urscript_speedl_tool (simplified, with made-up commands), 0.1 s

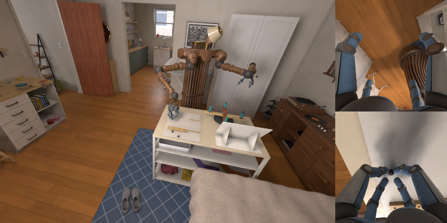R 118 946 1404, 0 100 0, 46 0 -89, 31, tips 0 -25 179, 25 0 178, 0 25 179, -25 0 179. L 1243 710 2049, 0 100 0, 6 0 -100, 195, tips 0 110 179, 110 0 179, 0 -110 179, -110 0 179. Base. Camera 1790, 3 53 85, 100 -6 0

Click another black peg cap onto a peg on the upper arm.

right: speedl(in_tool([0.002, 0.003, 0.036, 0.00, 0.00, 0.00]), a=5)
right: rq_move(215)
right: set_thumb([0.000, 0.000, 0.000])
right: set_index([0.000, 0.000, 0.000])
right: set_middle([0.000, 0.000, 0.000])
right: set_ring([0.000, 0.000, 0.000])
left: speedl(in_tool([0.000, 0.000, 0.000, 0.00, 0.00, 0.00]), a=5)
left: rq_move(0)
left: set_thumb([0.000, 0.000, 0.000])
left: set_index([0.000, 0.000, 0.000])
left: set_middle([0.000, 0.000, 0.000])
left: set_ring([0.000, 0.000, 0.000])
set_base([0.000, 0.000, 0.00])
